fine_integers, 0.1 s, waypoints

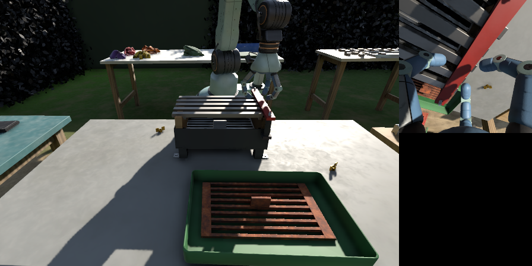R 334 53 196, 0 0 -100, 13 99 0, 53, tips 0 -42 139, 27 16 133, -27 16 132. Base. Camera 996 -228 451, -86 8 -50, 10 99 -2
33398,5275,19616,-2091,-31336,44,5328,0,-4165,13903,2680,1603,13257,-2662,1597,13249,0,0,0

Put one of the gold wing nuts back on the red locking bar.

32863,3735,20490,-2228,-31321,63,4919,0,-3352,13489,2718,1602,13217,-2693,1603,13261,27,6,-2
